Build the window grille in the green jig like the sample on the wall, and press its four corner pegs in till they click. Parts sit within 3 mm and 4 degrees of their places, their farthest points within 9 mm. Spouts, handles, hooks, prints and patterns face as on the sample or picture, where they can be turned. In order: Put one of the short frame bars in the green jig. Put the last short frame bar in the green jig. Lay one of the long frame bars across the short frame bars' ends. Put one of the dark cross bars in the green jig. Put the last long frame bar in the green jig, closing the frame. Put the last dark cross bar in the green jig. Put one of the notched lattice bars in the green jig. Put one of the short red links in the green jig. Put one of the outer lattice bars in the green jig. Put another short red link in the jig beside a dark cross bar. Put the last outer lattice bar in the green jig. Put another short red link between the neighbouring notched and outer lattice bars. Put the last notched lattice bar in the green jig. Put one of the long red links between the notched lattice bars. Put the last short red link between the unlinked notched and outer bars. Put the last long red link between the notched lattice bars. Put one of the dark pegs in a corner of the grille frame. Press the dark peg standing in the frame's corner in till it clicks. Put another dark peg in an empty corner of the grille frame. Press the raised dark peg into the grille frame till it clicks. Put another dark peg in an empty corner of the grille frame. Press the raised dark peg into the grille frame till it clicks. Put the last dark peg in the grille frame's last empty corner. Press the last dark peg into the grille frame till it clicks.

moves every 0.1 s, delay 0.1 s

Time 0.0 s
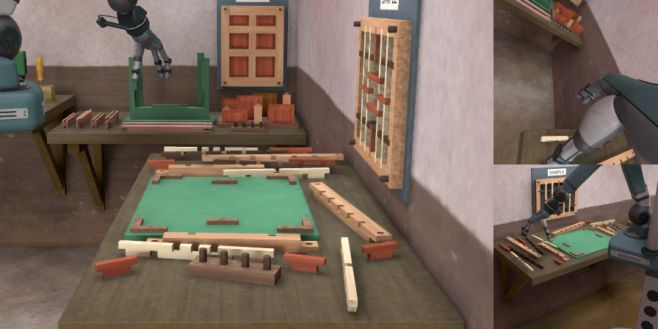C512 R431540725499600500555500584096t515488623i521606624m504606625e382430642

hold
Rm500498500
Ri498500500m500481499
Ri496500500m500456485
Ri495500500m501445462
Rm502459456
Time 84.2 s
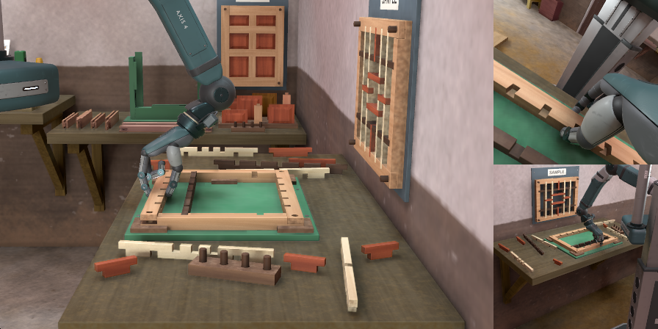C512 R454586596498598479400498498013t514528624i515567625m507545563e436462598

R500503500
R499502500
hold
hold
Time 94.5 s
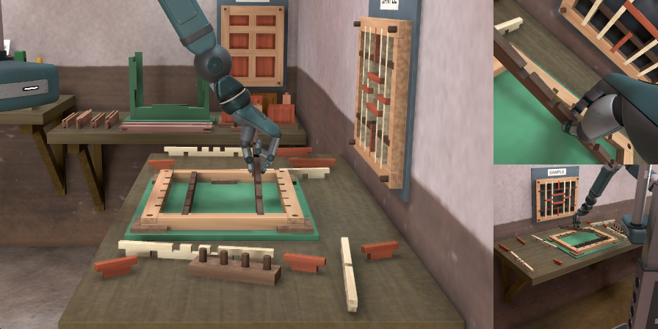C512 R505576604489599507599511504000t516537624i517558625m506545563e431449587

R499519500
R499511500
R500504500
hold
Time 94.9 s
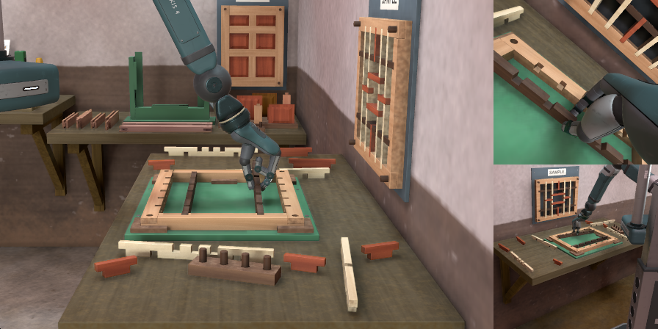C512 R505584604490599509599510502000t517537624i517558625m506545563e435455587

R500499500500500500500
hold
R500500500500500499500
R499503500501500496500
R498505500501501494500
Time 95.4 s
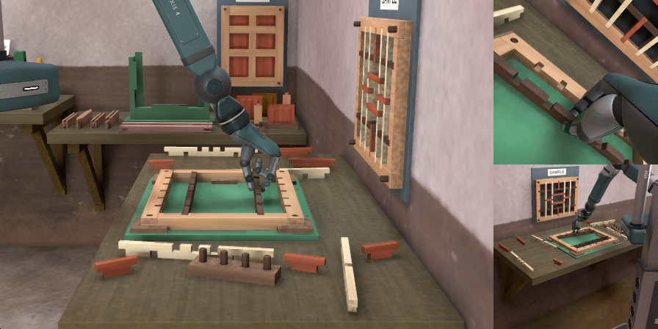C512 R505584604490599509600510502000t517537624i517558625m506545563e435455587

R499506500
R500505500
R500505500
R499505500
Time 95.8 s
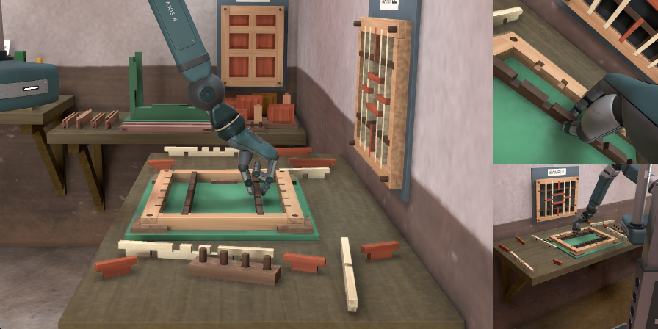C512 R505586604495599510600504502000t517537624i517558625m506545563e435457588

R499504500
R500504500500500500500
hold
hold
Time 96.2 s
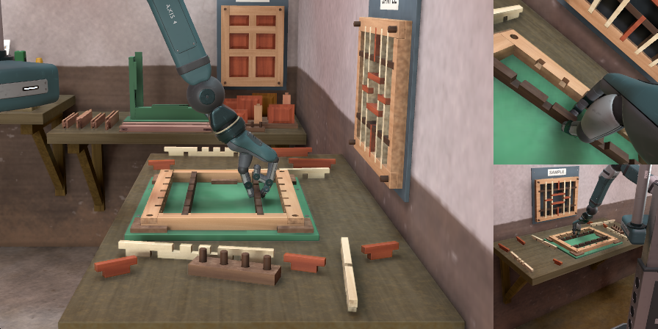C512 R505588604496599510600504502000t517536624i517558625m506545563e436458588

R499503500500500500500
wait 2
R499502500t501511496i501490497
Rt500504499i500497499
R500501500t500499500i500501500
R500499500t500497500i500503500
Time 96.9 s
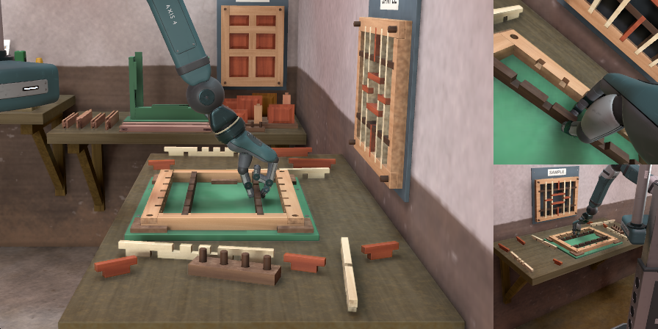C512 R505588604496599510600504502001t517536624i517558625m506545563e436458588

R500497500t500495500i500504500
R499495500i500504500
R499492500t500496500i500502500m500500502
R500488501t499497500i499502500m500499506
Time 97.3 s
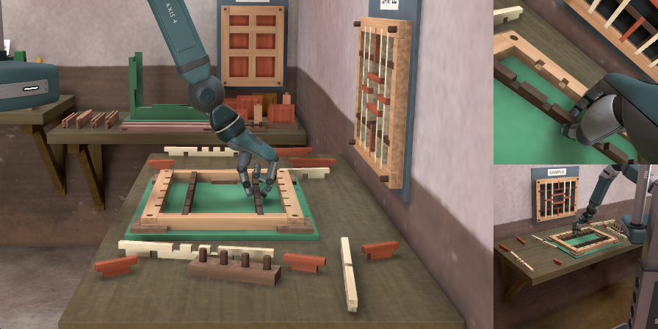C512 R504587604496599510600504502007t517531624i517562625m506545563e436457588

R498482507499497500500
R495478516498494499500i499502500
R491479531496488498500m500498504
R487483546495482497500m500499504
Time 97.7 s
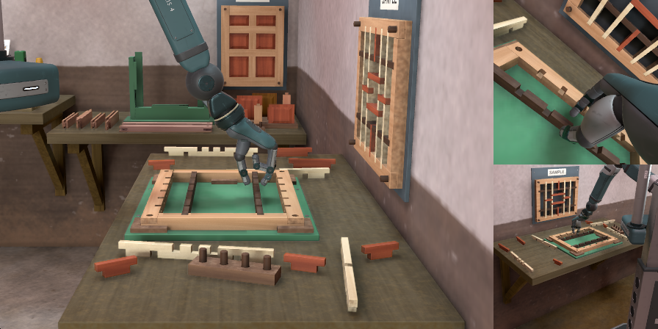C512 R504580607496600509600503506011t516529624i516564625m506544568e432451589

R483489559493477495500
R481492567493475494500m500500502
R479495570493474494500m500501502
R479496571493474494500
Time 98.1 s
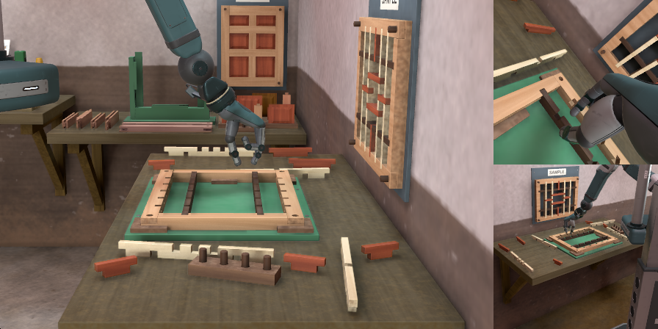C512 R497575629502600499593499536011t516528624i516565625m507543572e427447599

R479498572493474493500
R478498572493474492500
R477499571494474492500m500500501
R478500571494475492500
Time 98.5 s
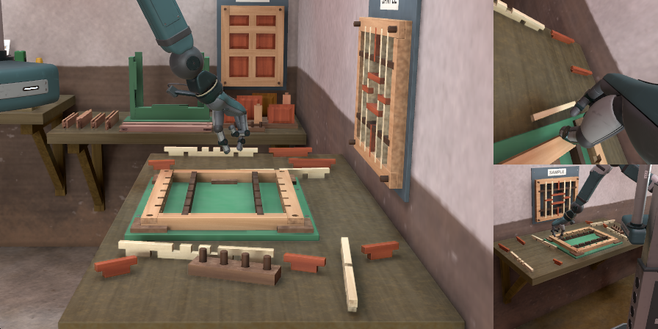C512 R489573657514599491573496568011t516528624i516565625m507543574e421449613

R478502571495476492500
R477503570495477491500
R477504569495477491500
R477505569495478490500
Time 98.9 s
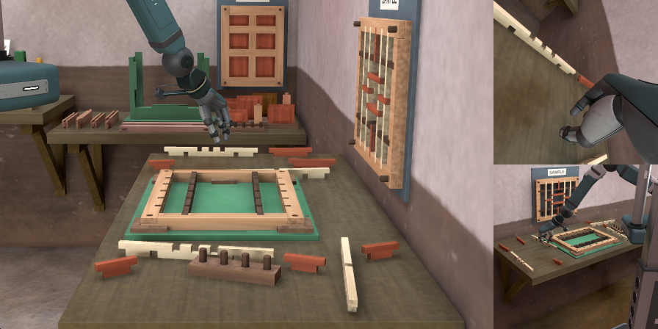C512 R481574685529595490545496589011t516528624i516565625m507543574e416454626

R478506569496478490500
R478508566496480490500
R481510556497483491500
R484512544498487493500
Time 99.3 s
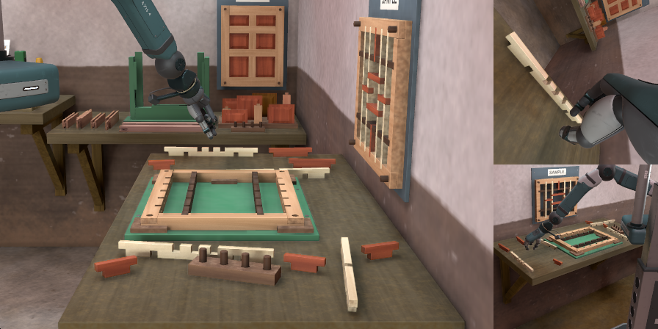C512 R473576713544589495514499599011t516528624i516565625m507543574e410465638

R490512529499492495500
R494510516500496497500
R497505506
hold
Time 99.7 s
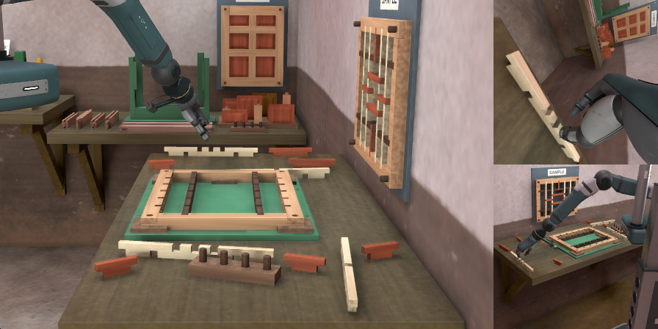C512 R468581727551586500500500600011t516528624i516565625m507543574e407475644

hold
R500500500500500500500
hold
R500501500
R500509500
R500517500
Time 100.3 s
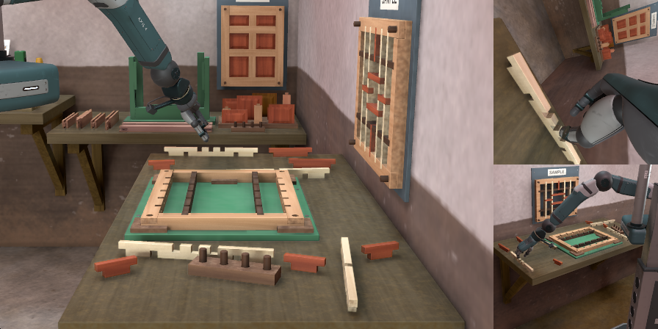C512 R468581727551586500500500600011t516528624i516565625m507543574e407475644

R500519500
R500515500t500505500i500497500
R500509500
R500505500i500497500
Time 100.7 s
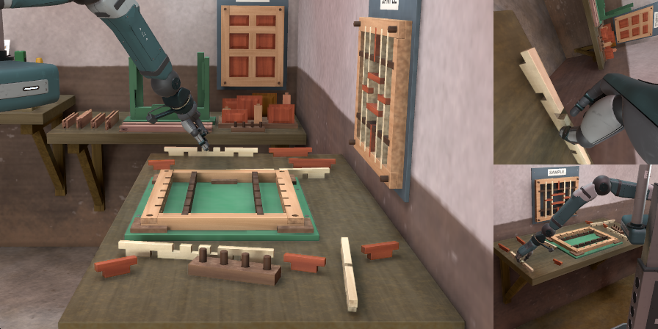C512 R468588727551586500500500600010t516529624i516565625m507543574e408481645

R499503500t499504500i500497500
R499502500t499504500i500497500
Rt499504500i500496500
R500501500t500504500i500496500
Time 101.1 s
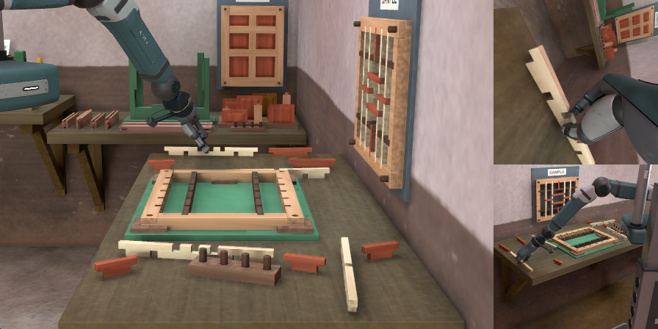C512 R468590727551586500500500600003t515535624i516561625m507543574e408482645

Rt500502499i500499499
R500499500t501506498i501496498m500500498
R500495500t501509496i501492497m500500497
R500491500t501510497m500500497
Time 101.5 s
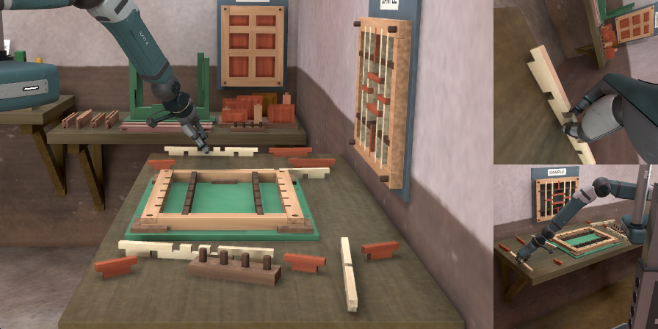C512 R468590727551586500500500600001t515536624i516560625m507543574e408483645

R500488499t501509497i501491497m500500497
R500485499m500500497
R500477499m500500497
R497470496m500500497
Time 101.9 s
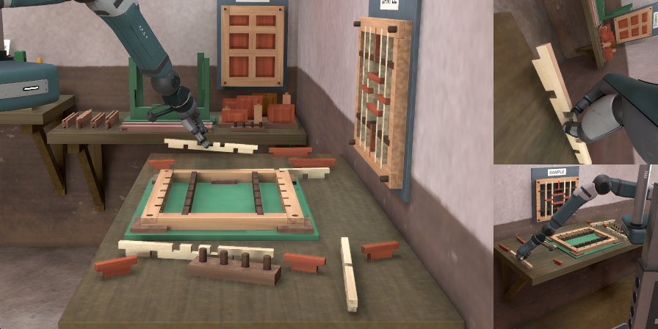C512 R468585727551586500500500600000t515537624i516559625m507544570e408479645

R491468487
R483472476m500500497
R473481461
R465490450m500500497
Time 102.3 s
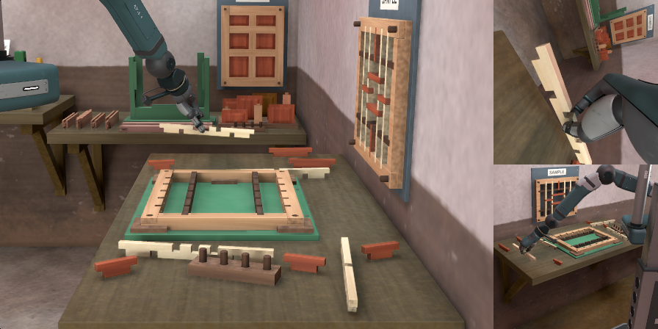C512 R464573722552586500500500600000t515537624i516559625m507544567e405464641

R463498445
R466502449
R474504461m500501498
R483503473
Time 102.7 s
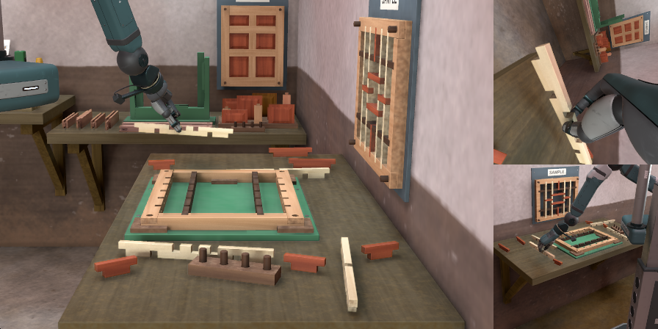C512 R450571701552586501500499600000t515537624i516559625m507544564e401449634

R492502486
R498501495
hold
hold
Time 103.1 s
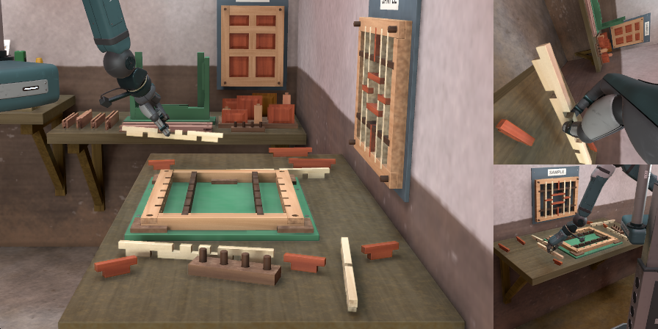C512 R445572694551586500500500600000t515537624i516559625m507545563e400446633

hold
B500500494
B500500484
B500500470
R501500499 B500500459
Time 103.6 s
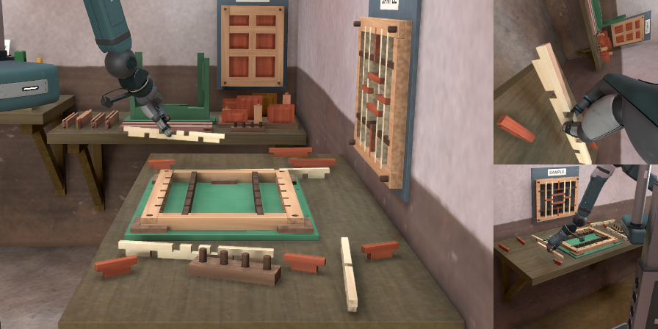C512 R447572692551586499502500600000t515537624i516559625m507545563e401446632

B500500448
B500500439
R500499499 B500500432
B500500426
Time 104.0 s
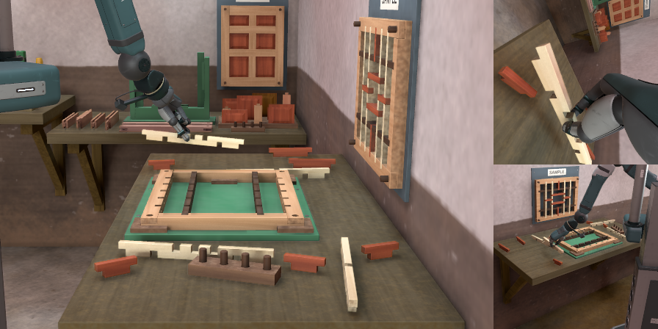C512 R462572677551586492516500599000t515537624i516559625m507545563e407446624

B500500422
B500500419
B500500419
R500500499 B500500420
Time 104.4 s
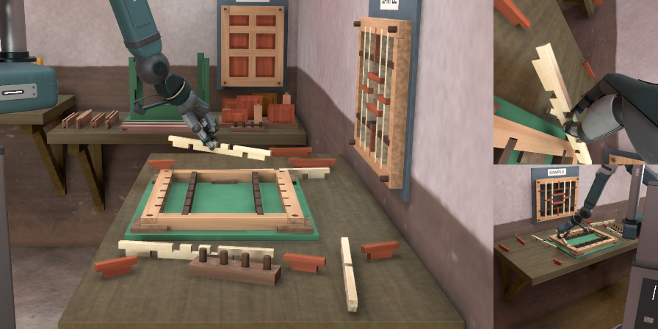C512 R480572649548586481538500593000t515537624i516559625m507545563e414446610

B500500424
B500500430
B500500437
B500500445
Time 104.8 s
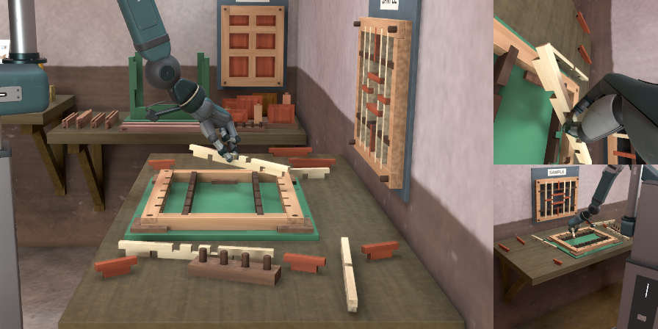C512 R491572618542586470557500582000t515537624i516559625m507545563e418446595

R500499501 B500500455
B500500466
B500500478
R499500500
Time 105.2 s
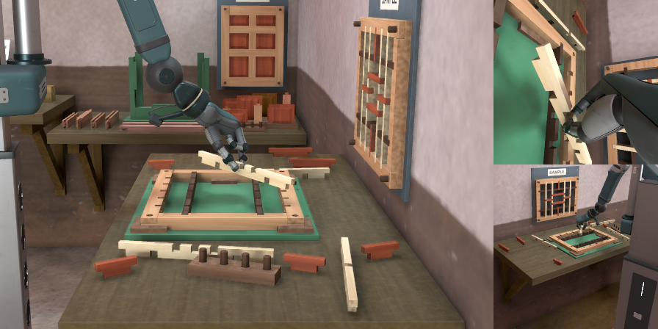C512 R495572599538586465568500573000t515537624i516559625m507545563e419446585

R499500501 B505500503
R500500501 B514500516
B525501528
R500500498 B535501540
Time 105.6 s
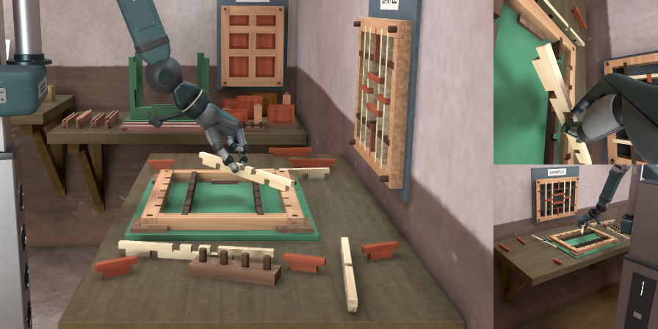C512 R495572597538586465568500573000t515537624i516559625m507545563e420446583

R500500500 B545502549
B553503558
R500500500 B560504566
B565504570
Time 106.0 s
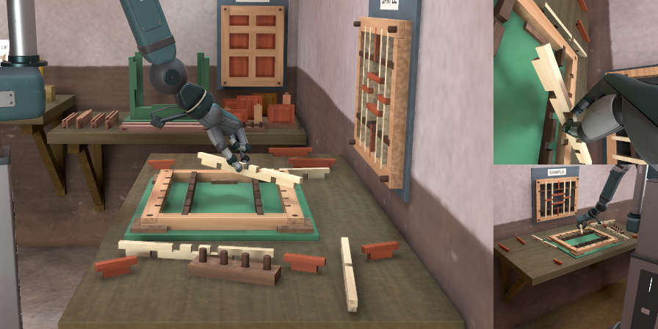C512 R496572600542586471557500582000t515537624i516559625m507545563e424446576

B569505574
B570505576
R500500501 B570505576
B568505572
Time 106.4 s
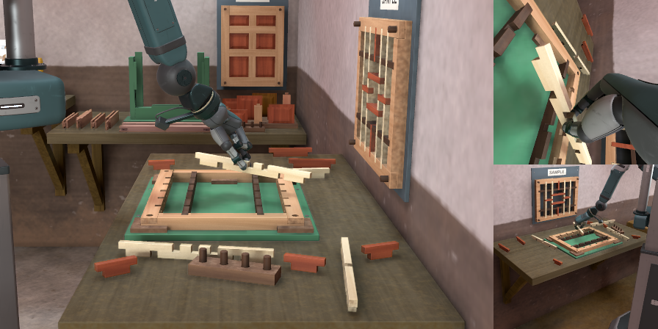C512 R498572605547586481538500592000t515537624i516559625m507545563e432446565

B564504569
B558504563
B551503556
R499499500 B543502546
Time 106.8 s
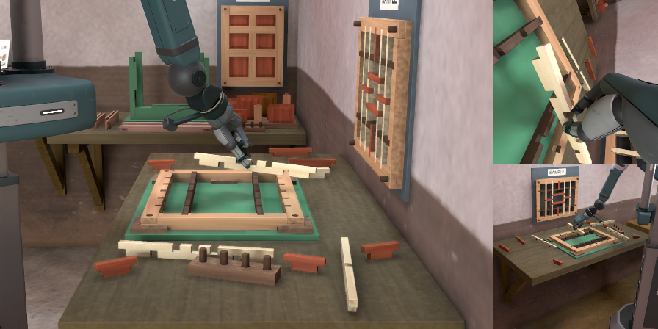C512 R499572609550586491518500598000t515537624i516559625m507545563e442446557

B533502535
B523501525
R500500500 B512501512
hold
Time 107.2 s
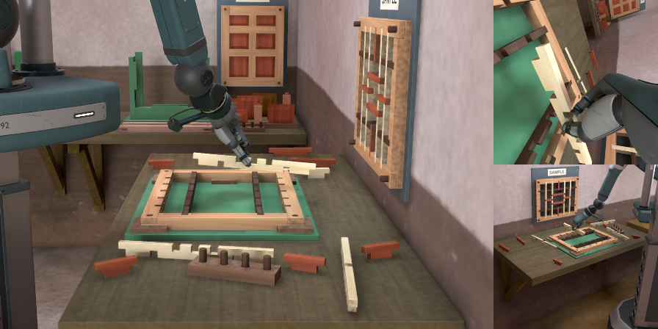C512 R499572611551586496507500600000t515537624i516559625m507545563e449446554

hold
hold
hold
hold
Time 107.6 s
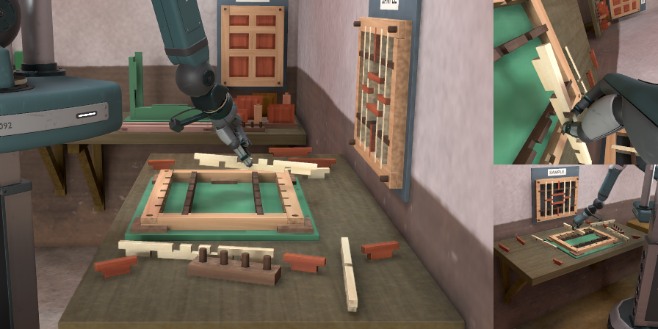C512 R499572611551586496507500600000t515537624i516559625m507545563e449446553

hold
R498500500 B500500500
R490501501502498498500
R479503502505496496500
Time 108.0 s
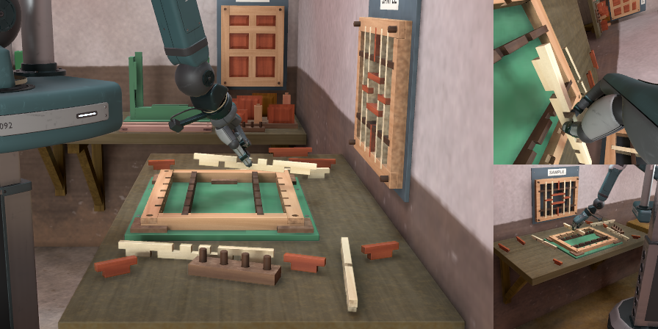C512 R499572611551586496507500600000t515537624i516559625m507545563e449446553

R467508504507495495500
R462512505508494495500
R469513504507495496500
R481511502504496497500
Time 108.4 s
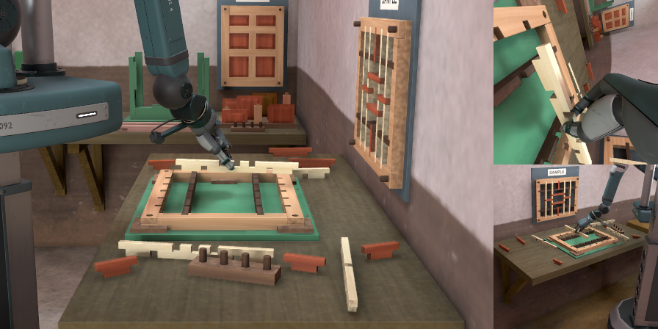C512 R488575613556582508500491600000t515537624i516559625m507545563e446448557

R491507501502498498500
hold
hold
hold
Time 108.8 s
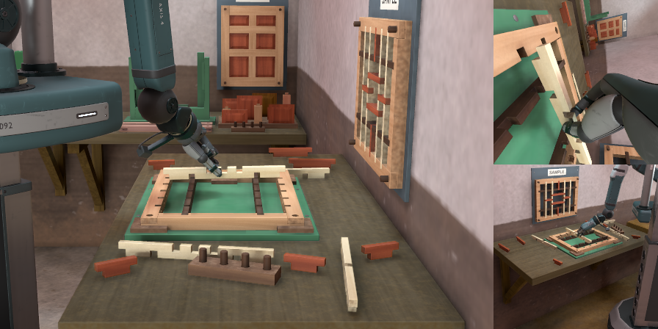C512 R483578614558580513496487599000t515537624i516559625m507545563e445452560

R499504501497500502500
R499509501495499503500
R499511501
R500511500
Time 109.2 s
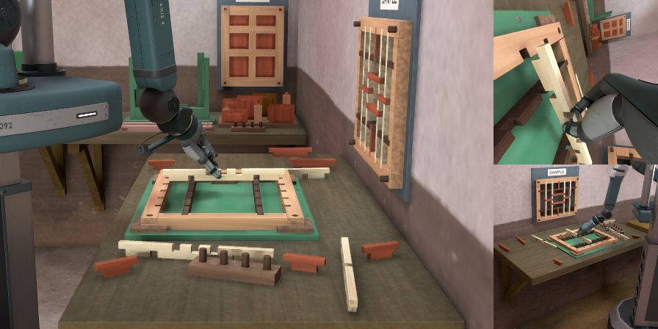C512 R482580614557582510496490599000t515537624i516559625m507545563e445452561

R500510500
R500508500
R499507500
R500504500
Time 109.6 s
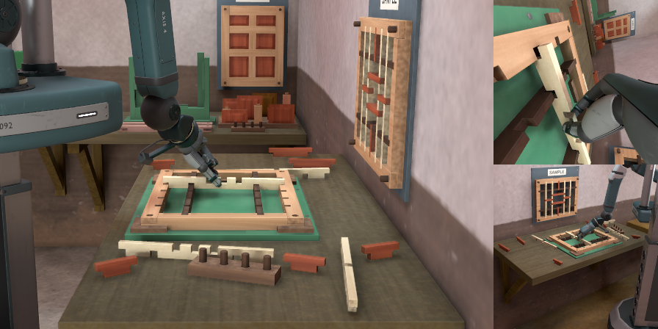C512 R483584614556582510496491600000t515537624i516559625m507545563e446455562

R499499499
R498495499
R499497500
R499501500
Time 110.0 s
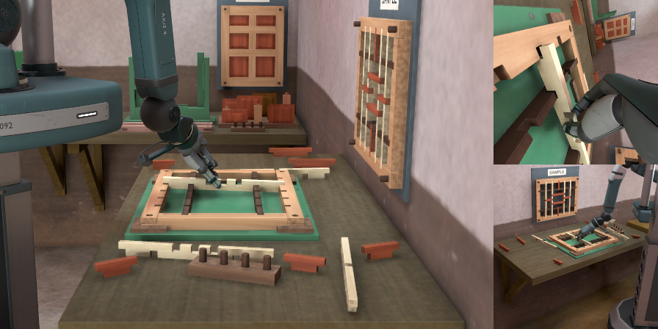C512 R482584614556582510496491600000t515537624i516559625m507545563e446456563

hold
hold
hold
R500501500498500501500t501510497i502490497
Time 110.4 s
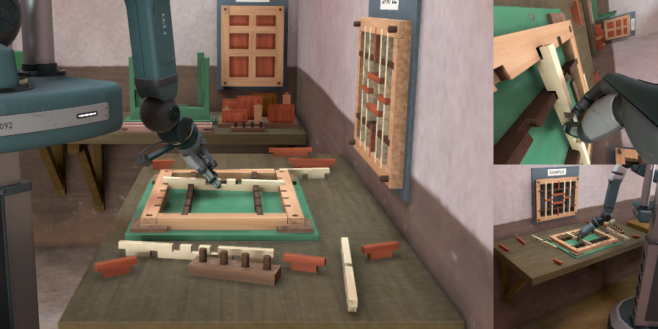C512 R482585614556582510496491599000t515537624i516559625m507545563e446456563

R501503501496499502500t501511497i502489497
R501504501t501511496
R500505500
R500506500t501512496
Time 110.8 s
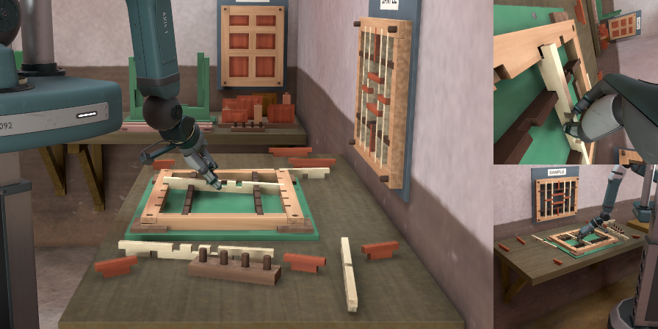C512 R482586614555583507495494600000t514537624i516559625m507545563e446456563

R500507500
R500507500
R500506500
Rt504511497
